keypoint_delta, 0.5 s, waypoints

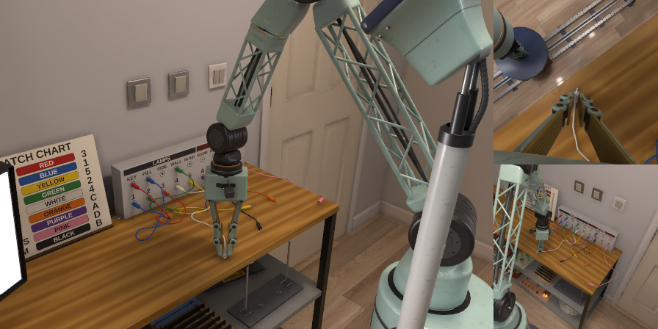R -36 818 1158, 0 99 -12, -100 0 -1, 12. Camera 849, 2 43 90, 100 -4 0

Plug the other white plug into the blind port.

R497425570469500492499500516
